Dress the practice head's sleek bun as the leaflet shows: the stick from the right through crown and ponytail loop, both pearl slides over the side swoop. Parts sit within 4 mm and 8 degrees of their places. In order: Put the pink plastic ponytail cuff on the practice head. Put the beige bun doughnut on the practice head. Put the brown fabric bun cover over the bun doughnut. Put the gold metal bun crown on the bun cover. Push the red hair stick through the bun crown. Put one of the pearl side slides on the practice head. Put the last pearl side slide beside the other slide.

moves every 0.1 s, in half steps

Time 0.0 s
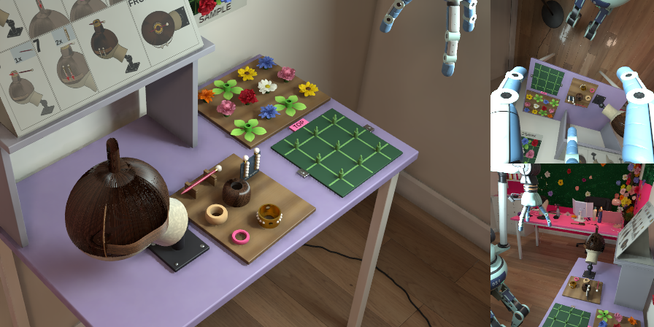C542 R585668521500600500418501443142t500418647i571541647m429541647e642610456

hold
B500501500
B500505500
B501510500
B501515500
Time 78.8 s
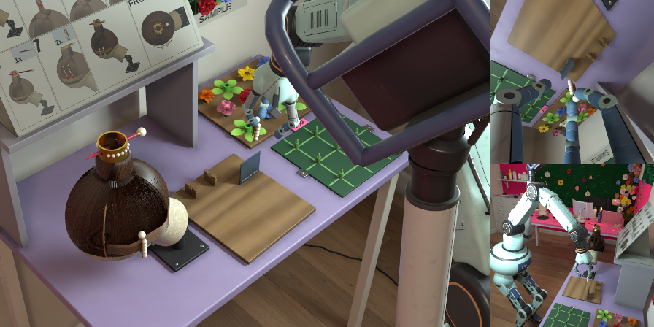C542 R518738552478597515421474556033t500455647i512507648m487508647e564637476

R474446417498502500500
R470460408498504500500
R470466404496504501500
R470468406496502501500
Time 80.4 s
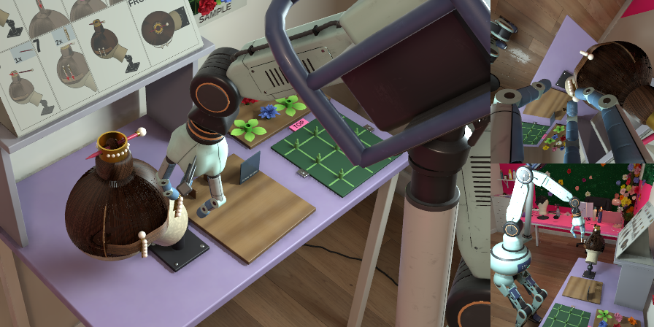C542 R483715474477597512428475565033t500455647i512507648m487508647e570615438

R453506464
R462506473
R479504486
hold
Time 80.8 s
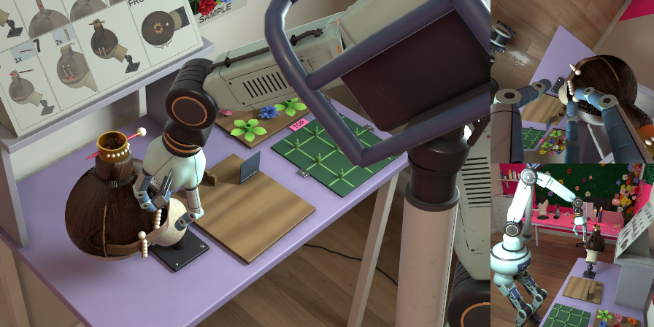C542 R476716469477597512428475565033t500455647i512507648m487508647e564617439

hold
hold
R498508502501502496500
R497514505502502489500
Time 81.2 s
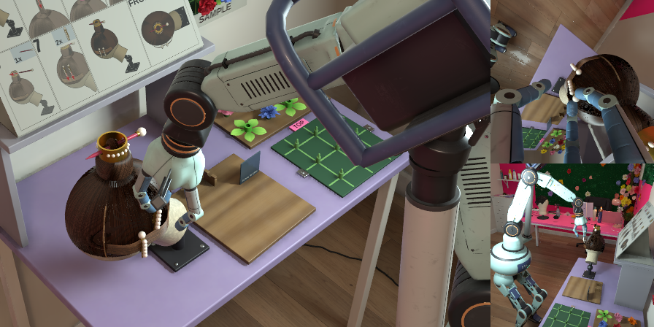C542 R476717470479597512428477565033t500455647i512507648m487508647e563617439

R496516503502500491500
R498512500
R498508502
R495504505
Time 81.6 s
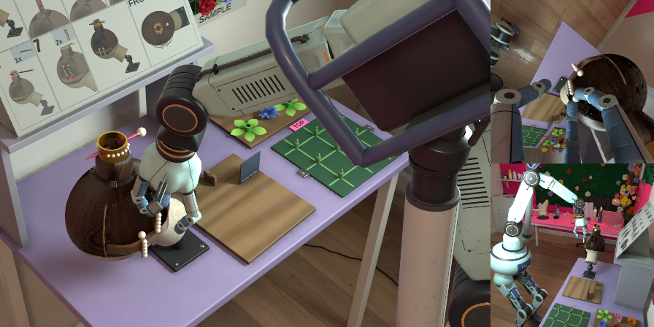C542 R475720471482597513427478565033t500455647i512507648m487508647e560619440

R496504503
R498506500
R500510500
R502514500
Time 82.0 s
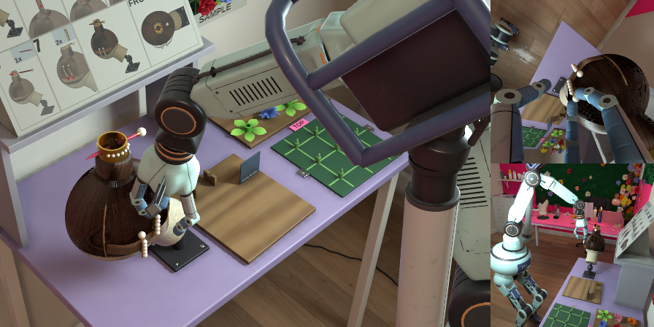C542 R475721471482597513427478565033t500455647i512507648m487508647e559619440

R502518500
R500520500
R500522500
R500522500
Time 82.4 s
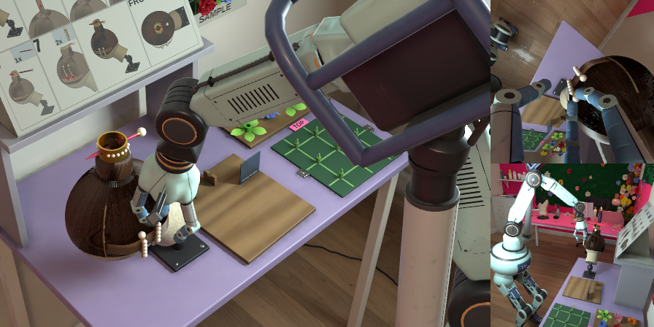C542 R475726471482597513427478565033t500455647i512507648m487508647e558620441

R502518500
R500514500
R500510500
R500506500
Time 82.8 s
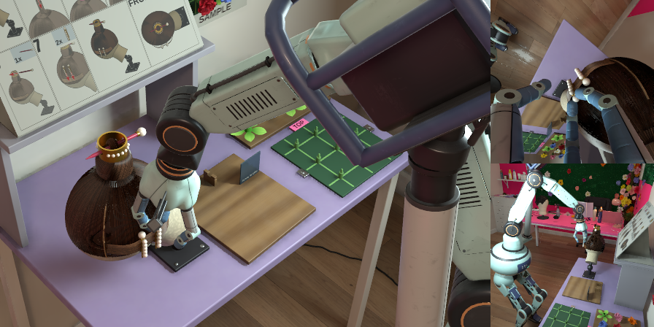C542 R475729471482597513427478565033t500455647i512507648m487508647e556621441

R500504500
hold
R500500500
hold
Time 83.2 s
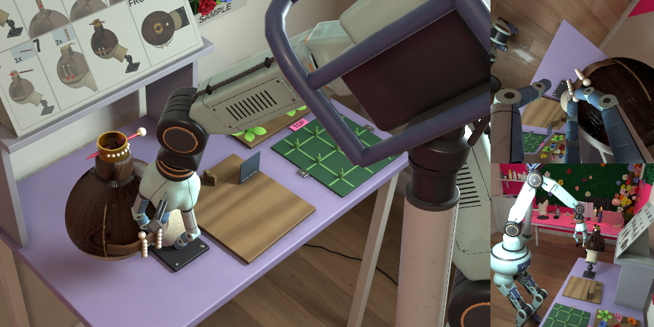C542 R475729471482597513427478565033t500455647i512507648m487508647e556621441

Ri502501500m498501500
hold
hold
Rm499501500
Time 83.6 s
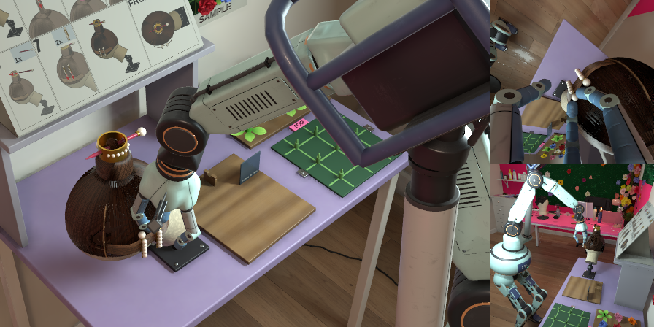C542 R475729471482597513427478565037t500455647i514508648m485509647e556621441

Ri502501500m499501500
Rm498501500
hold
Ri502501500
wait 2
R504484497t500503499i521512498m480511499
R507466493500498498500t500491499i531517498m470517499
